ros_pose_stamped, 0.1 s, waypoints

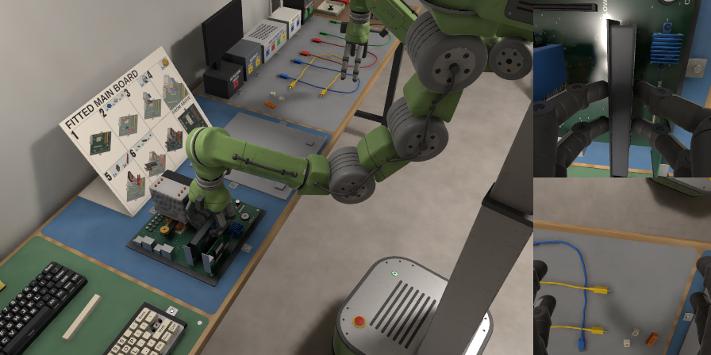R 479 -236 159, 0 0 -100, -34 94 0, 126, tips 18 -74 147, 18 74 147, -18 74 147, -18 -74 147. L 436 475 69, 9 3 -100, -97 -20 -10, 18, tips 19 16 145, 18 -18 145, -18 -18 145, -18 16 145. Base. Camera -148 957 930, 46 -56 -69, -78 -63 -2
right_pose: {position: {x: 0.4786, y: -0.2364, z: 0.1586}, orientation: {x: 0.175, y: -0.985, z: 0.001, w: 0.001}}
right_gripper: {position: 0.1261}
right_thumb: {thumb_x: 0.0184, thumb_y: -0.0738, thumb_z: 0.1467}
right_index: {index_x: 0.0184, index_y: 0.0736, index_z: 0.1467}
right_middle: {middle_x: -0.0184, middle_y: 0.0736, middle_z: 0.1467}
right_ring: {ring_x: -0.0184, ring_y: -0.0736, ring_z: 0.1467}
left_pose: {position: {x: 0.4358, y: 0.4746, z: 0.0685}, orientation: {x: -0.774, y: 0.631, z: -0.025, w: 0.042}}
left_gripper: {position: 0.0181}
left_thumb: {thumb_x: 0.0191, thumb_y: 0.0163, thumb_z: 0.1445}
left_index: {index_x: 0.0184, index_y: -0.0179, index_z: 0.1453}
left_middle: {middle_x: -0.0184, middle_y: -0.0178, middle_z: 0.1452}
left_ring: {ring_x: -0.0184, ring_y: 0.0161, ring_z: 0.1452}
base: {forward: 0.0000, left: 0.0000, turn_left: 0.000}

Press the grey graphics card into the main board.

right_pose: {position: {x: 0.4789, y: -0.2364, z: 0.1584}, orientation: {x: 0.169, y: -0.986, z: 0.002, w: 0.000}}
left_pose: {position: {x: 0.4312, y: 0.4735, z: 0.1062}, orientation: {x: -0.774, y: 0.631, z: -0.025, w: 0.041}}
left_gripper: {position: 0.0189}
left_thumb: {thumb_x: 0.0191, thumb_y: 0.0165, thumb_z: 0.1445}
left_index: {index_x: 0.0184, index_y: -0.0172, index_z: 0.1450}
left_middle: {middle_x: -0.0184, middle_y: -0.0171, middle_z: 0.1448}
left_ring: {ring_x: -0.0184, ring_y: 0.0146, ring_z: 0.1446}
